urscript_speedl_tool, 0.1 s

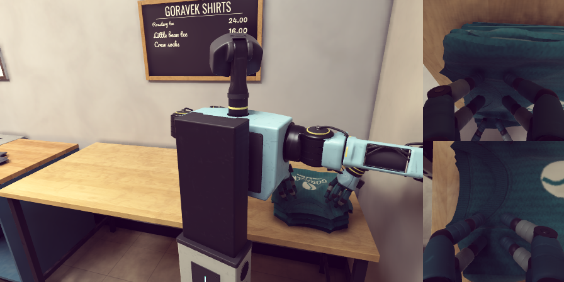R 451 571 885, -40 91 12, 31 2 95, 20, tips 18 -18 131, 19 18 131, -19 18 131, -19 -18 131. L 303 572 937, 40 91 -11, 31 -2 95, 23, tips 19 20 131, 19 -19 131, -19 -19 131, -19 20 131. Base. Camera 668, -1 34 94, 100 3 0

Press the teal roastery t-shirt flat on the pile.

speedl(in_tool([0.006, -0.002, 0.010, 0.00, 0.00, 0.00]), a=5) # right
rq_move(209) # right
set_thumb([0.000, 0.000, 0.000]) # right
set_index([0.000, 0.000, 0.000]) # right
set_middle([0.000, 0.000, 0.000]) # right
set_ring([0.000, 0.000, 0.000]) # right
speedl(in_tool([-0.009, 0.000, 0.008, 0.00, 0.00, 0.00]), a=5) # left
rq_move(201) # left
set_thumb([0.000, 0.000, 0.000]) # left
set_index([0.000, 0.000, 0.000]) # left
set_middle([0.000, 0.000, 0.000]) # left
set_ring([0.000, 0.000, 0.000]) # left
set_base([0.000, 0.000, 0.00])
